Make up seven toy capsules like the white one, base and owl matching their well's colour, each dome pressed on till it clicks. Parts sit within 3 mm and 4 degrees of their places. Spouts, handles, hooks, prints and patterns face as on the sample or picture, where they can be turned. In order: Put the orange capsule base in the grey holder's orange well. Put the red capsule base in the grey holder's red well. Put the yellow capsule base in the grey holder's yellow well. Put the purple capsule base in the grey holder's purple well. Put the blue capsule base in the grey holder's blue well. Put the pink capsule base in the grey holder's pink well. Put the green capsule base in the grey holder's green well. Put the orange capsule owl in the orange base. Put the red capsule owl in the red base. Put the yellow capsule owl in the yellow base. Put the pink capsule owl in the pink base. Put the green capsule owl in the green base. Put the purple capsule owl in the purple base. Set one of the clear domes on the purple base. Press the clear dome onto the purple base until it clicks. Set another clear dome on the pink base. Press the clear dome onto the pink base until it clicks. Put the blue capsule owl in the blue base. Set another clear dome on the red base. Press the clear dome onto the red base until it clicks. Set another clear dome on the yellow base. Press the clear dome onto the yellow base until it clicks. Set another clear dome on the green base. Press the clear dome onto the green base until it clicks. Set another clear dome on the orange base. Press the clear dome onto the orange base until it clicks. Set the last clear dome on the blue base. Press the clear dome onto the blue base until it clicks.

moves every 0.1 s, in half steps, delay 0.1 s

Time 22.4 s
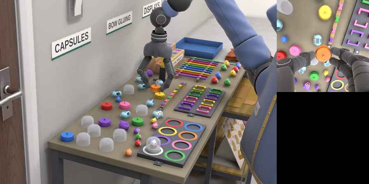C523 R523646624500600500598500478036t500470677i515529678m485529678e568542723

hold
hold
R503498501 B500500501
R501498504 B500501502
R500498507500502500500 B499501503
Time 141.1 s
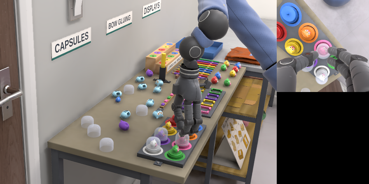C523 R544653546500600500538500407017t500480676i515519678m485520678e572546652

R503498501t500502500i500498500m500498500
R503500501t500502499i500498499m500498499
R503500501t500504499i500496499m500496499
R503502501t500499500i500501500m500501500
R503504501t500501500i500499500m500499500
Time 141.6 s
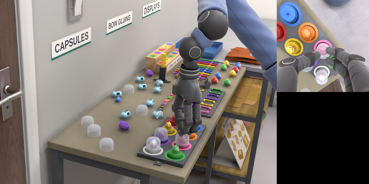C523 R544654546500600500538500407010t500483675i515515677m485516677e572546652

R503504501t500503499i500498499m500498499
R503508501t500505498i500497499m500497499
R502512499t500504499
R501516502t500502499
R501520502t500503499
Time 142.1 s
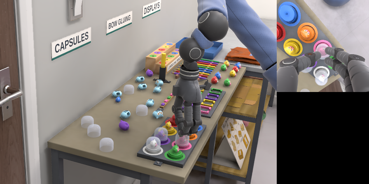C523 R544654546500600499538500407008t500484675i515514676m485515676e571547652

R501524502t500504499i500498500m500498500
R501526502i500498500m500498500
R501526502
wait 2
R501518502
R501508502
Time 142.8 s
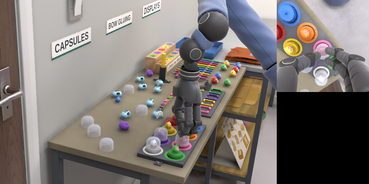C523 R544655546500600500538500407008t500484675i515514676m485514676e571547652

R501498502t500501500i500501501m500501501
R501490502t500496501i500505502m500505502
R504490502t500489502i500510502m500510502
Rt500489501i500510501m500510501
Rt500492501
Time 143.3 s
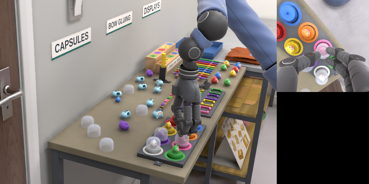C523 R544653546500600500538500407019t500479676i515520678m485520678e572546652

hold
hold
R502496499
R501486502500498500500
R497476509500494500500
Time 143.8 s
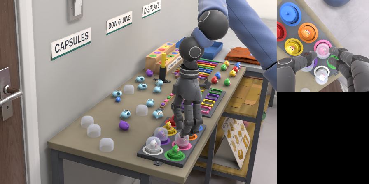C523 R544652546500600500538500408029t500473676i515525678m485525678e572546652

R487476531500486500500
R471482553501476502500
R456490575501464502500e537496540
R449498589501456502500e543492543
R446500596501448502500
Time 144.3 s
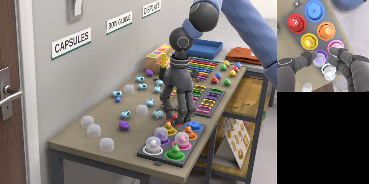C523 R536649559500600499557499418029t500473676i515525678m485525678e578546660

R443502598503442501500
R443504598504438502500
R446502596502438503500
R446500599502436503500
R446502599504434502500
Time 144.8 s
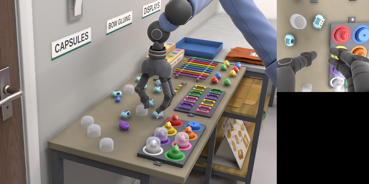C523 R520650585501600498592499461029t500473676i515525678m485525678e585548672

R445502597504434502500
R445502597504434502500
R445500597502436503500
R446500596502440503500e514488496
R446502599504444502500
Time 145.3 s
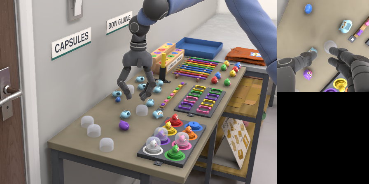C523 R502652613501600499596500526029t500473676i515525678m485525678e592547677

R446502596504448502500
R450504587502456503500e488510503
R458506574502466503500e484516506
R472510552501476502500e484512501
R486510526503486501500e487508499
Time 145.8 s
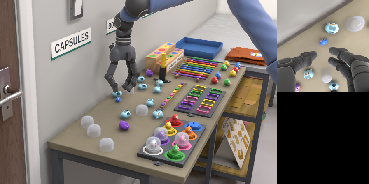C523 R489654634501600499580500560029t500473676i515525678m485525678e591547676

R496506508
R501500502
hold
hold
R503508498499502503500
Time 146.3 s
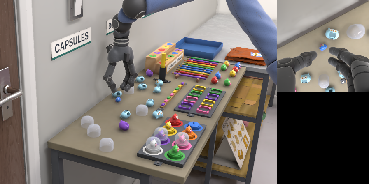C523 R488656635500600500579500561029t500473676i515525678m485525678e591547676

R503520498
R503530501500502500500
R502534499
R503530498
R504522499
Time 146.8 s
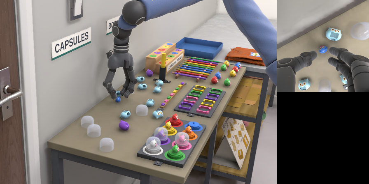C523 R488664635500600500580500560029t500473676i515525678m485525678e588551679

R503512501
R502508499t500504500i500497500m500496500
R502504499t500505500i500496500
R503502501m500496500
Rt500505500i500496500m500496500
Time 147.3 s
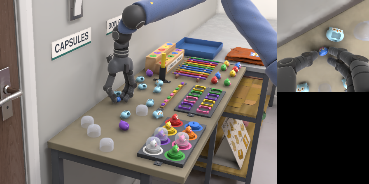C523 R488667635500600500580500560023t500477676i515523678m485522678e587553680

Rt500504500i500496500m500496500
Rt500499500i500501500m500496500
Rt500502499i500498499m500500499
R502496499
R502486499t500504499m500500499
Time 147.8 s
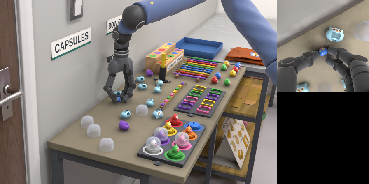C523 R488667635500600500580500560019t500479677i515522678m485518677e587553680

R507472496500506500500i500497499m500499500
R523460484500524500500
R539456472500546500500
R553462457498564501500
R562474449498574501500
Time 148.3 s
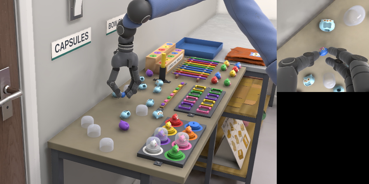C523 R495658629499600500594501533017t500480676i515522678m485518677e592552683

R565486449499578498500
R561490452499580498500
R557492452499582498500
R555490456499580498500e501512512
R553492457498578497500e516484494
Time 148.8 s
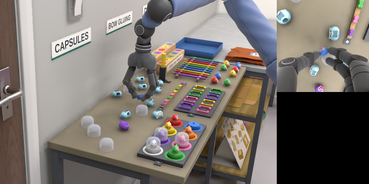C523 R511656617499600501591501459017t500480676i515522678m485518677e595556689

R550490459497574499500e516484494
R550490459497576499500e504504507
R551492461496578498500
R551494461498578497500e501500502
R550492459499574498500e514476488
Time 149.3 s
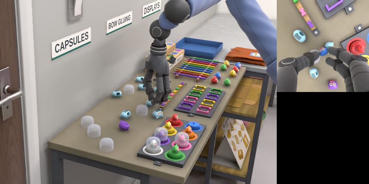C523 R525654606500600500542500409017t500480676i515522678m485518677e598554689

R551490458499574498500e510484493
R551490458497576499500e499506506
R550492459497576499500e491516508
R553492457497576499500e492512506
R556492455497576499500
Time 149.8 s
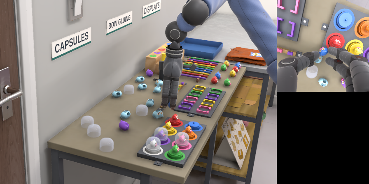C523 R539653595499600500473500404017t500480676i515522678m485518677e599552688

R560490453499574498500
R560490453498572497500e497494492
R559494451496566498500e518470481
R555498456497556499500e515474483
R538504470499538498500
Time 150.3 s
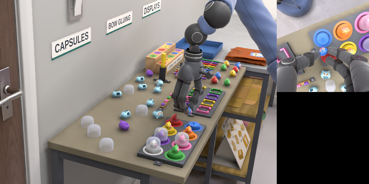C523 R553652585499600501424500435017t500480676i515522678m485518677e600548684

R519508485497522499500
R508506494
R506500498499502498500
R504496499499500498500
R502496499
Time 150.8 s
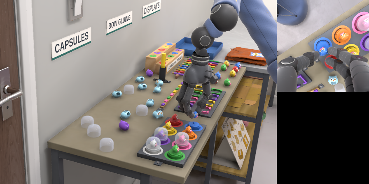C523 R557653582500600500415500447017t500480676i515522678m485518677e599547683

R501500502
R503512501
R504520502
R503524501
R503522501
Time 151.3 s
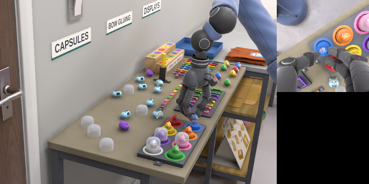C523 R557657582500600500416500446017t500480676i515522678m485518677e597549684

R503516501
R503508501
hold
hold
Rt500502499
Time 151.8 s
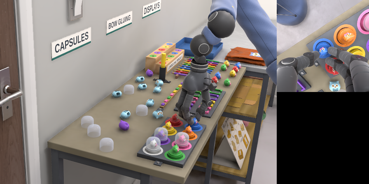C523 R557660582500600500416500446017t500480676i515522678m485518677e595550684

Rt500501500i500498500
Rt500499500i500501500
Rt500498500i500502500m500502500
Rt500497500i500503500m500503500
hold
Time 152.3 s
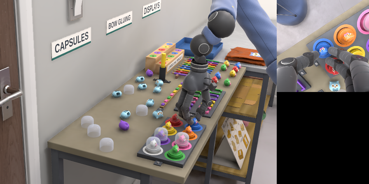C523 R557660582500600500416500446020t500479676i515523678m485519677e595550684

Rt500498500i500501500m500502500
R502488499t500496500i500501500m500504501
R500476500m500504501
R488466511m500504501
R470458523t500498500i500501500m500503500
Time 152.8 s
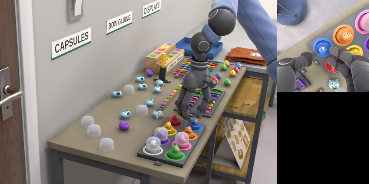C523 R556656583500600500416500446028t500474677i515525678m485524678e597549684

R445464540t500491500i500509500m500510500
R425478553t500489500i500511500m500512500e511498505
R413494561
R410500563
R410502563
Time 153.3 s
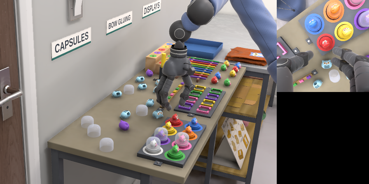C523 R535652596501600499416500446050t500463677i515536678m485536678e599549686

R411502565
R418504560
R426506552e481500486
R447510536e484500487
R472512519e485508496
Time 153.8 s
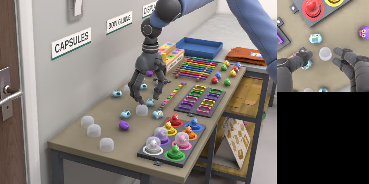C523 R514653609501600499416500446051t500462677i515536678m485536678e596550684

R489510509502502503500e489510502
Re494506502
R503496501501500502500
hold
hold
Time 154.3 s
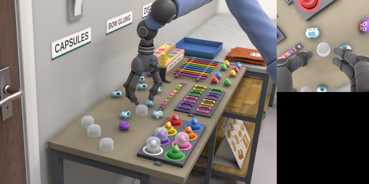C523 R512655611500600500415500447051t500462677i515536678m485536678e594551683

R503506498
R503514498
R502522499
R503528501
R503530501
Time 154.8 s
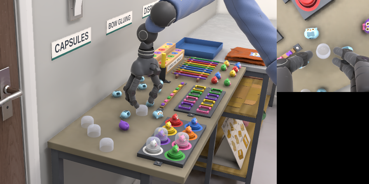C523 R512660610500600500415500447051t500462677i515536678m485536678e592553684

R503524501t500502500i500498500m500498500
R502514499t500510500i500490500m500490500
R502508499t500502500i500498500m500498500
Rt500501500i500499500m500499500
Rt500501500i500495500m500495500
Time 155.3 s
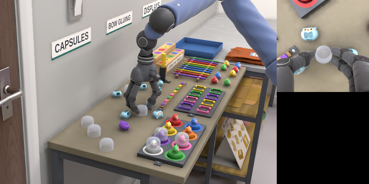C523 R512665610500600500415500447041t500467677i515531678m485532678e590556685

Rt500501500i500495500m500495500
Rt500501500i500495500m500495500
Rt500502500i500499500m500499500
Rt500505499i500498499m500498499
Rt500509498i500496499m500496499
Ri500494498m500495498
Rt500509497i500493498m500494498
Rt500508498m500493498
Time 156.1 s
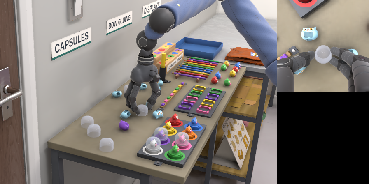C523 R512665611500600500415500447037t500469677i515528678m485529678e590556685

hold
hold
R504488499
R506476498
R517460489
R531448474
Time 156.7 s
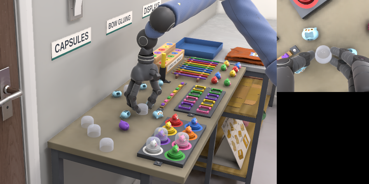C523 R512663610500600500415500447037t500469676i515528678m485528678e591555685

R551444458
R569450444
R579458435e519478489
R581466431e515478487
R576478437
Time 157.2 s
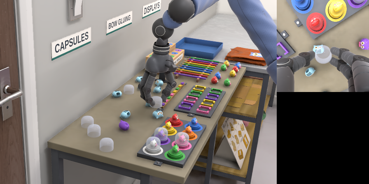C523 R529650597499600500415499447037t500469676i515528678m485528678e599546682

R565490447
R546504462
R527514479
R512512492
hold
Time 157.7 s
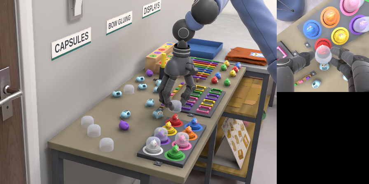C523 R541649587499600501415500447037t500469676i515528678m485528678e598546681

hold
R502514499
R502530499
R500536500
R502532499
